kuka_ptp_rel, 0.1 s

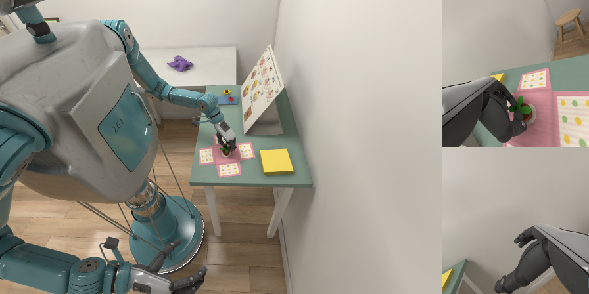R joints -40 14 21 126 71 -23 24, 331 -299 146, 58 70 -42, 77 -64 0, 85, tips 15 -3 124, 21 97 125, 4 97 125. L joints 3 27 -21 110 30 -61 -9, 397 175 31, 0 0 -100, -81 59 -1, 4, tips 18 -32 106, 18 -58 108, 6 -43 68. Torso joints 386. Base. Camera 456 -419 715, -10 66 -75, 100 8 -6

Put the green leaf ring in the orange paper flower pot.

R: GRIP(85.0)
L: PTP_REL {A1 -0.01, A2 -0.06, A3 -0.08, A4 -0.34, A5 -0.02, A6 0.31, A7 -0.13}
L: GRIP(1.7)
